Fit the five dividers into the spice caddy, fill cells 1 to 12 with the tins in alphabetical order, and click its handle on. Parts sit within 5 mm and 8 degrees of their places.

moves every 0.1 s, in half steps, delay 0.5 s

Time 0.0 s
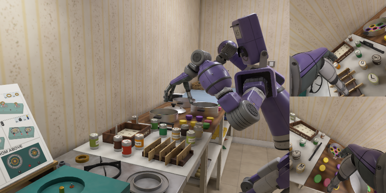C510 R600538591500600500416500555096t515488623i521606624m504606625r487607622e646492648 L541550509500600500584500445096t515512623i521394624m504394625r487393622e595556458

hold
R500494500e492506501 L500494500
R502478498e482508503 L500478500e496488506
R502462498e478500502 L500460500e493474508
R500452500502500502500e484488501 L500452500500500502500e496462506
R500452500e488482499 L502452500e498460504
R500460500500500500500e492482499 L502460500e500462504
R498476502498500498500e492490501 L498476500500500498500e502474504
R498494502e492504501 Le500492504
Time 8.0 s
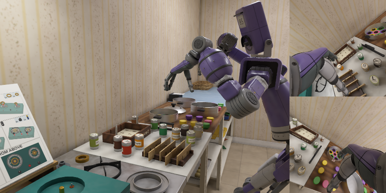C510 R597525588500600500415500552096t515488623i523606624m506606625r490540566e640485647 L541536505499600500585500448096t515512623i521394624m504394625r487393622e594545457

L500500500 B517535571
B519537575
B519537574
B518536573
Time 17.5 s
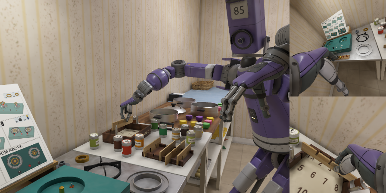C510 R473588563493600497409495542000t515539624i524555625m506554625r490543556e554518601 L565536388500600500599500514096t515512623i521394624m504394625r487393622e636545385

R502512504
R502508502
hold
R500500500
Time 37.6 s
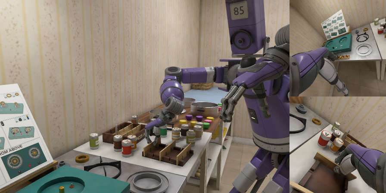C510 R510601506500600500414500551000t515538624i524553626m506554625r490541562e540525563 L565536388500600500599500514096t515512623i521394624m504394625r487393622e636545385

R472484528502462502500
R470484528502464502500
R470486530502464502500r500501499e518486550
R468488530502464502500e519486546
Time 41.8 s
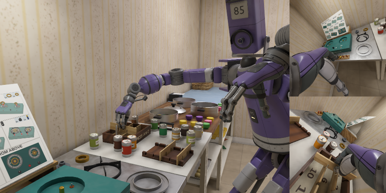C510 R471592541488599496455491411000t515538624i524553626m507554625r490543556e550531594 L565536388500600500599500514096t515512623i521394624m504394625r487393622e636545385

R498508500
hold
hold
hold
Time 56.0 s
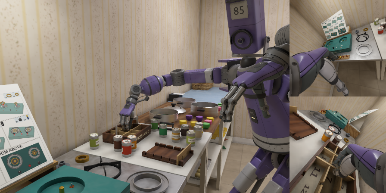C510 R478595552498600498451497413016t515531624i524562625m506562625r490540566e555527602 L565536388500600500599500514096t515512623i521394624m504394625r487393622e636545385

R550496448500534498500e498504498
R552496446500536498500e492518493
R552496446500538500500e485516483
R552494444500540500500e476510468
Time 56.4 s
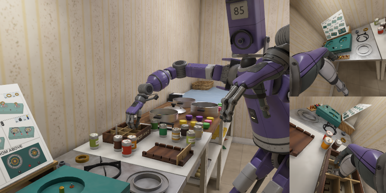C510 R489592541497600499430498429016t515531624i524562625m506562625r490540566e557515604 L565536388500600500599500514096t515512623i521394624m504394625r487393622e636545385

R550496446500538500500e471508458
R552498446498538500500e468508447
R552498444498538500500
R554500444500538498500
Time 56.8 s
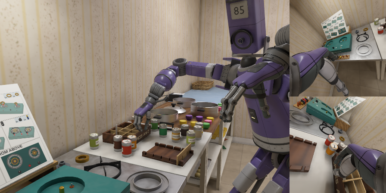C510 R501592529499600500414499450016t515531624i524562625m506562625r490540566e556517603 L565536389500600500599500514096t515512623i521394624m504394625r487393622e636545385

R554500446500538498500
R554502444500538498500e467508409
R552502444500536498500e473506404
R554502444500538498500e480504396
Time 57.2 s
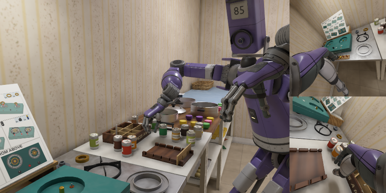C510 R512591517498600500403498477016t515531624i524562625m506562625r490540566e549518592 L565536388500600500599500514096t515512623i521394624m504394625r487393622e636544385

R554504446500538500500e486508399
R552506446502536500500e494522399
R552506446500536498500e501528404
R552508448500536498500e507530412
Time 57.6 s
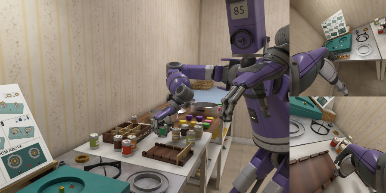C510 R524591505499600500400499505016t515531624i524562625m506562625r490540566e542520573 L565537388500600500599500514096t515512623i521394624m504394625r487393622e636545385

R541516459500530500500e509530429
R528524470500522500500e510522445
R515520485500512500500e506506470
hold
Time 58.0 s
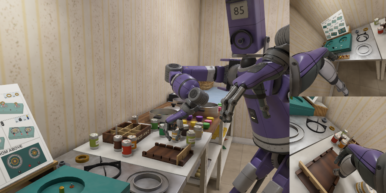C510 R536592493499600500405499533016t515531624i524562625m506562625r490540566e540524551 L565536388500600500599500514096t515512623i521394624m504394625r487393622e636544385

hold
hold
hold
hold
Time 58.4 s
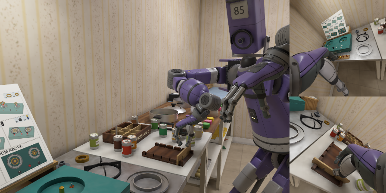C510 R544596485500600501414500551016t515531624i524562625m506562625r490540566e542529538 L565536388500600500599500514096t515512623i521394624m504394625r487393622e636545385

hold
R500514500
R498528500
R500530500
R500524500
R500516500
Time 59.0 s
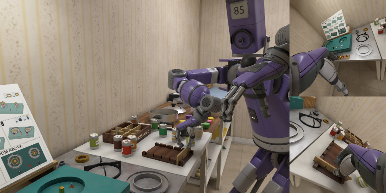C510 R545596484500600500414500552016t515531624i524562625m506562625r490540566e542528538 L565536388500600500599500514096t515512623i521394624m504394625r487393622e636545385

hold
hold
hold
Rt500505500i500495500m500495500
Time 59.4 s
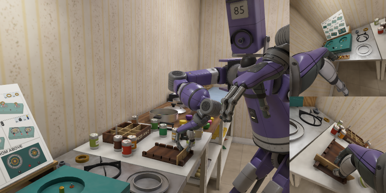C510 R544601484500600500414500552016t515531624i524562625m506562625r490540566e543532538 L565536388500600500599500514096t515512623i521394624m504394625r487393622e636545385

hold
Rt500505500i500494500m500495500
Rt500505500i500494500m500495500
Rt500505500i500494500m500495500
Rt500505500i500494500m500494500
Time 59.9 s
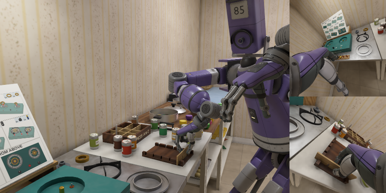C510 R544602484500600500414500552014t515532624i524561626m506561625r490540566e543532538 L565536388500600500599500514096t515512623i521394624m504394625r487393622e636545385

Rt500504499i499497499m500498499
Rt501510496i498495497m499496497r500500498
Rt501516493i497493496m499494495r500500497
Rt502517493i498492496
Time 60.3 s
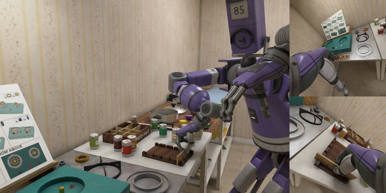C510 R544602484500600500414500552003t515537625i524555626m506555626r490540566e543532538 L565536388500600500599500514096t515512623i521394624m504394625r487393622e636545385

R498486504500496500500i498491497m500492497r500500497
R491462511500490500500r500500497
R480454529500482500500e489456543
R464464547502472500500i498490496m499492496r500500497e487450571
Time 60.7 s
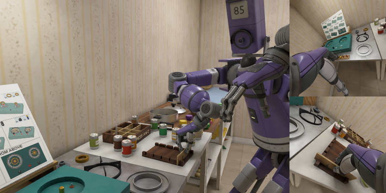C510 R544602484500600500414500552001t515539624i524554626m506554625r490540564e543532538 L565536388500600500599500514096t515512623i521394624m504394625r487393622e636545385

R453476561502464500500e491456592
R451482562502464500500e499462596
R453484565502464500500i497492497r500501498
R451486566502462500500
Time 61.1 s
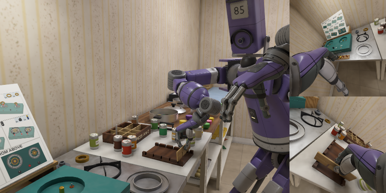C510 R542596487500600500411499545000t515539624i524554626m507554626r490540561e541527543 L565536388500600500599500514096t515512623i521394624m504394625r487393622e636545385

R453488565502464500500
R451488564502462502500i498491496r500501499e530476603
R451488564502462502500e539478599
R451488564502464502500e543486594
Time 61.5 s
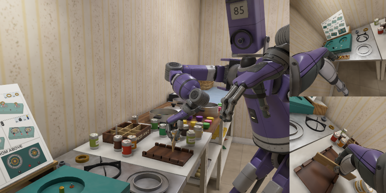C510 R532592501499600502402499519000t515539624i524553626m507554626r490541558e541518565 L565536388500600500599500514096t515512623i521394624m504394625r487393622e636545385

R451490566502464502500r500501499e547492588
R453492567502462500500e550494580
R451488562502462502500e549490568
R453494563502464502500e544498558
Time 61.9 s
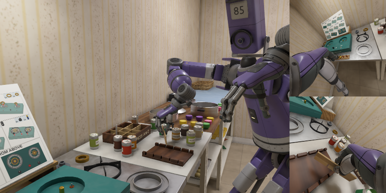C510 R521589515498600503400498490000t515539624i524554626m507554625r490542557e547514587 L565536388500600500599500514096t515512623i521394624m504394625r487393622e636545385

R451492564500464502500e541508547
R453494565500462500500e539520545
R451492566502462502500e530516532
R451496566502462504500
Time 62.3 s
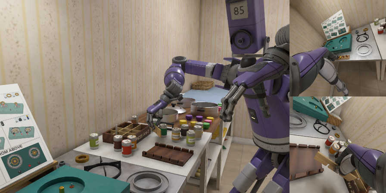C510 R510587530496600503407497463000t515539624i524554625m507554625r490543556e558512604 L565536388500600500599500514096t515512623i521394624m504394625r487393622e636545385

R449494566502462504500
R451498564502462502500e504530506
R451498564500462502500
R457504559500464502500
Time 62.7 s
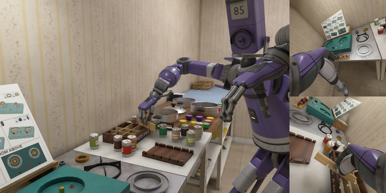C510 R500586544494600502421497439000t515539624i524554625m507554625r490543556e566514613 L565536388500600500599500514096t515512623i521394624m504394625r487393622e636545385

R464508547500470504500
R475518534500478502500
R487518519500486502500
R493510508
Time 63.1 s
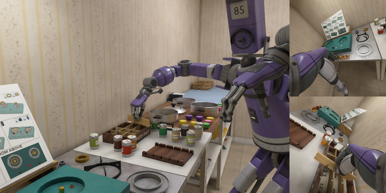C510 R489585558492600501441496419000t515539624i524554625m507554625r490543556e567520615 L565536388500600500599500514096t515512623i521394624m504394625r487393622e636545385

hold
hold
hold
hold
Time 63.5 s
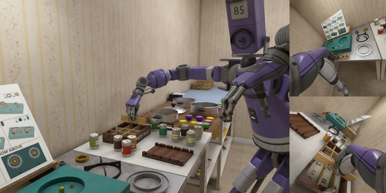C510 R483588566491600498456494410000t515539624i524554625m507554625r490543556e563525612 L565536388500600500599500514096t515512623i521394624m504394625r487393622e636545385

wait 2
R500500498500498504500
R500502498497498508500
R500504500
R502506500
R500510498
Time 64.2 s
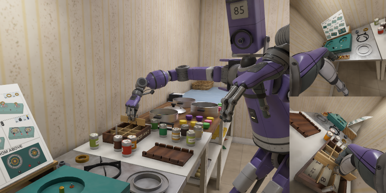C510 R482588567490600498457494410000t515539624i524554625m507554625r490543556e563526612 L565536388500600500599500514096t515512623i521394624m504394625r487393622e636545385

R500512498i499492497m499492495
R500512498
R502512498
R504514498
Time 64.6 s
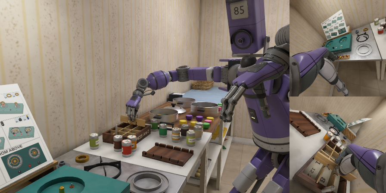C510 R483589566487599497458492410000t515539624i524554625m507554625r490543556e564526613 L565536388500600500599500514096t515512623i521394624m504394625r487393622e636545385

R502516500
R500524500498498496500
R500532500497498492500
R498540502495500492500
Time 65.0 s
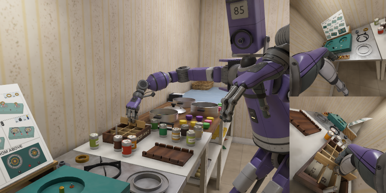C510 R483591566487599497458492410000t515539624i525554626m507554625r490543556e564528612 L565536388500600500599500514096t515512623i521394624m504394625r487393622e636545385

R496540502495500492500
R498526502
R500506500500500498500
R500500502e496492498
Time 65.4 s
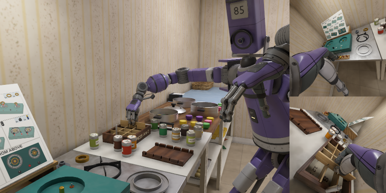C510 R482596566489599496458492410000t515539624i525554626m507554625r490543556e563530611 L565536388500600500599500514096t515512623i521394624m504394625r487393622e636545385

hold
hold
hold
Rt501508498i498496499m499496499
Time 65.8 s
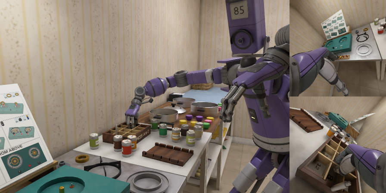C510 R482602566494600493457491410000t515539624i525554626m507554625r490543556e561534608 L565536388500600500599500514096t515512623i521394624m504394625r487393622e636545385

Rt500499500i500499500m500499500
Ri500501500m500501500
Rt500499499i500502499m500502499
Rt500499499i500502499m500502499
R500500500t500498500i500503500m500503500
Rt500494500i500507500m500506500r500499504
Ri499506500r500499505
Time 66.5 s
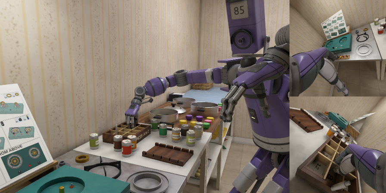C510 R482601566494600494457492410003t515537624i525555626m507555626r490543556e560533608 L565536388500600500599500514096t515512623i521394624m504394625r487393622e636545385

Rt500497500i499504500r500499505
Rr500499505
R500498500r500499505
R500496500r500499504
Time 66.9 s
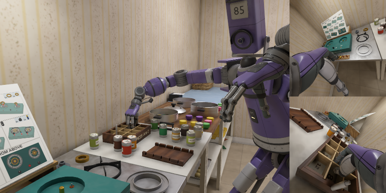C510 R482602566494600494457492410009t515535624i525559625m507559625r490543556e560533608 L565536388500600500599500514096t515512623i521394624m504394625r487393622e636545385

R500482500500502500500
R500460496500506500500m500500501
R505448486502514498500
R508444471502526496500
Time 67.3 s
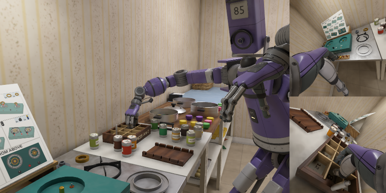C510 R482601566494600494457492410016t515532624i524563625m506562625r490541563e560533608 L565536388500600500599500514096t515512623i521394624m504394625r487393622e636545385

R513448459502532496500
R514450451504534494500e508440505
R516454449502536494500
R514458449502534494500
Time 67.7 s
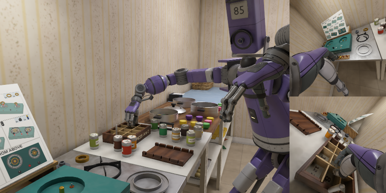C510 R482594565494600495452492412016t515532624i524563625m507562626r490541565e562529610 L565536388500600500599500514096t515512623i521394624m504394625r487393622e636545385

R514464453502530494500r500500501
R511472461500526494500
R508480473500518496500
R505492488500508498500
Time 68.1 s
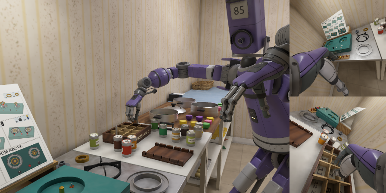C510 R485583555496600499432496427016t515532624i524563625m507562626r490541565e563517612 L565536388500600500599500514096t515512623i521394624m504394625r487393622e636545385

hold
hold
hold
Rt500498501i500502501m500500499
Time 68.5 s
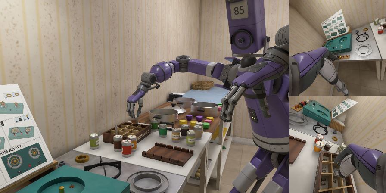C510 R488577547500600500419500441016t515532624i524563625m506562626r490541566e562509608 L565536388500600500599500514096t515512623i521394624m504394625r487393622e636545385

Rt499489503i499512503m499492493
Rt499475502i497528502m499481476
Rt500464499i495536498m499483462
Rt501467497i495530496m501490462
Ri494516496m501500475
Ri496506498m501501488
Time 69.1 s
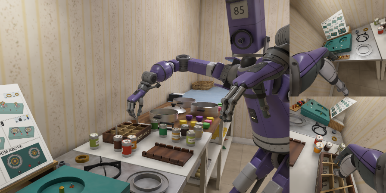C510 R488577547500600500419500441018t515530624i524564626m506562625r490541566e562509608 L565536388500600500599500514096t515512623i521394624m504394625r487393622e636545385

hold
Rm500500498
B501502500
Rm500500499 B505507500
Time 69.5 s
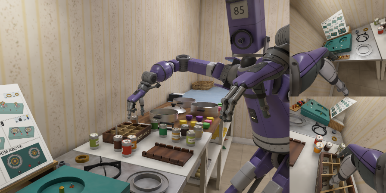C510 R488577547500600500419500441065t515493624i519603625m506543583r490541566e562509608 L565536388500600500599500514096t515512623i521394624m504394625r487393622e636545385

B510514501
R496500496 B515521502
B518527502
B521531502
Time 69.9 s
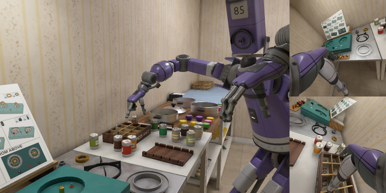C510 R488577547500600500419500441072t515488623i516606624m506544575r490541566e562509608 L565536388500600500599500514096t515512623i521394624m504394625r487393622e636545385

B522533503
B522532503
B520529502
B517525502
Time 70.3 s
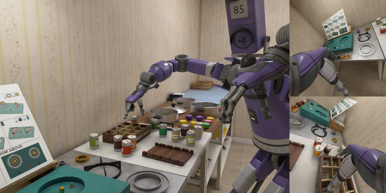C510 R484577539500600500419500441072t515488623i516606624m506544574r490541566e557509599 L561536381500600500599500514096t515512623i521394624m504394625r487393622e632545376

B513519502
B508512501
B503505500
hold
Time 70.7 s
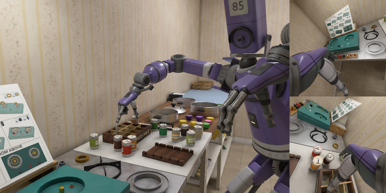C510 R476577522500600500420500441072t515488623i516606624m506544574r490541566e548509583 L555537364500600500599500515096t515512623i521394624m504394625r487393622e625545361

hold
hold
hold
hold
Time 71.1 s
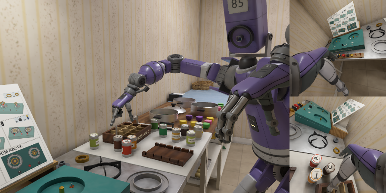C510 R472577513500600500420500440072t515488623i516606624m506544574r490541566e545509576 L551537355500600500599500515096t515512623i521394624m504394625r487393622e623545354

hold
hold
R508508481500514500500t500509501i500495501e494498494
R513514459500526500500t500515501i500490501e485504485
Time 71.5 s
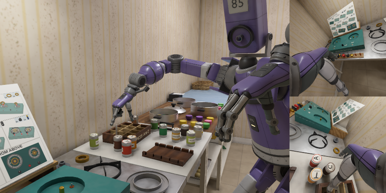C510 R473577514500600500420500440072t515488623i516606624m506544574r490541566e545509576 L552536356500600500599500515096t515512623i521394624m504394625r487393622e623545354

R516516451500530500500t500515501i500488501e480502476
R516518453500532500500t500512500i500490500e478498472
R515520455500532500500i499489500e475498466
R513524455500532500500t499507500i499495500e473500464
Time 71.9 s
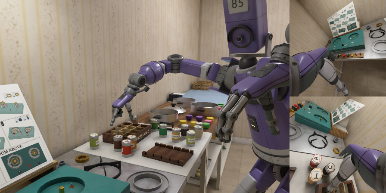C510 R473577512500600500417500444069t515490624i516604624m506544574r490541566e545509575 L551536356500600500599500515096t515512623i521394624m504394625r487393622e623545354

R511526461498530500500t500504500i500496500
R510526469498526500500t500501500i500501500
R508530481500520500500t501514499i501486499m500500499r500500498
R505530490500514500500t500501500i500499500m499500500r500499500
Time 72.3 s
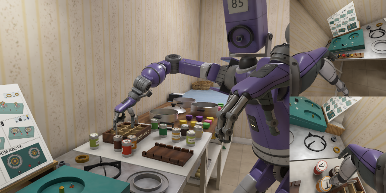C510 R477581502500600501407500464045t515507624i515589626m506544574r490541566e540509569 L551536356500600500599500515096t515512623i521394624m504394625r487393622e623545354

R502518496500508500500t500509499i500491499m500500499r500500499
R500506500t500494500i500504500m500500501r500500501
Rt500495500
hold
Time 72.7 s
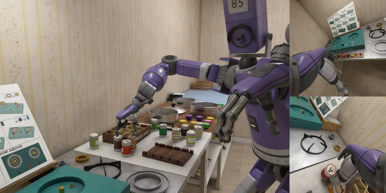C510 R479587495500600500401500483036t515512624i515584626m506544574r490541566e535512562 L551536356500600500599500515096t515512623i521394624m504394625r487393622e623545354

hold
hold
hold
R500516502
